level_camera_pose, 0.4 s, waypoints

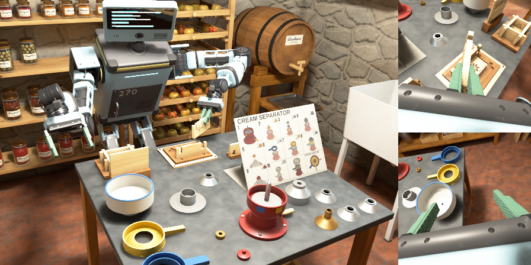R -386 644 1140, 47 65 -60, -79 0 -62, 110. L 54 741 1616, -33 56 -76, -88 10 46, 11. Base. Camera 892, 2 44 90, 100 -5 0
R403661535547565440421500438110 L513685654467556424412510546011 B500500500

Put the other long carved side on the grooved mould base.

L502696654439556444439513578000
